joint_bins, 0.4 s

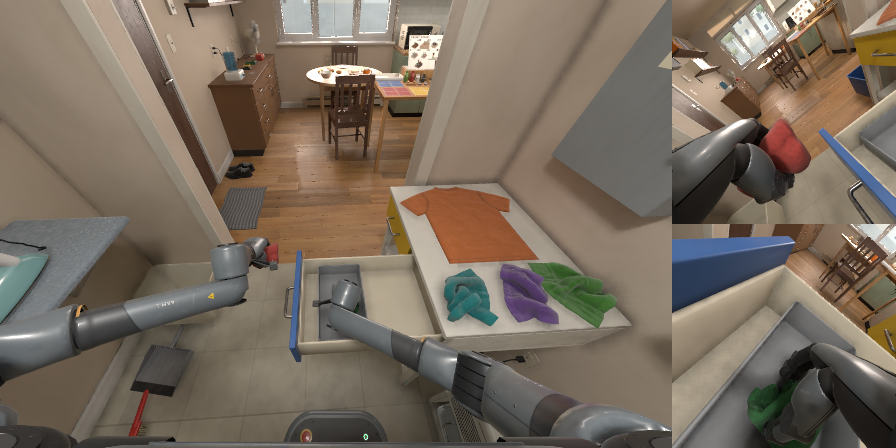R joints 23 14 -63 70 5 -56 65, 490 -6 668, -23 0 -97, 97 5 -23, 64, tips 17 7 124, 27 88 125, 6 87 125, -16 87 121. L joints 28 69 -64 117 10 -54 83, 545 227 881, 9 1 -100, -99 -5 -9, 9, tips 18 -40 121, 25 -65 124, 6 -65 123, -14 -63 121. Torso joints 722. Base. Head 0 46. Camera 131 0 1478, 70 0 -72, 0 -100 0

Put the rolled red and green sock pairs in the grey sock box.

129 127 128 126 129 128 127 171 128 128 128 128 128 128 128 128 128 128 128 128 128 128 128 128 128 128 128 0 128 128 128 128 128 128 128 128 128 128 128 128 128 128 128 128 128 128
